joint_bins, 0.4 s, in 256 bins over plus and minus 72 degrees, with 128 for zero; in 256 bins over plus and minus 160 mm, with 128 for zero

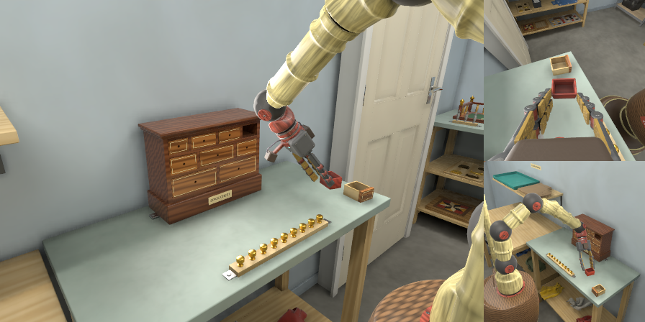R joints -11 2 47 84 -42 65 127, 551 -70 97, -3 -62 -78, -100 4 1, 54. Torso joints 97. Base. Camera -142 471 462, 86 -36 -35, -39 -92 0

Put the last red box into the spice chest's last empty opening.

121 110 128 143 115 107 101 83 128 128 128 128
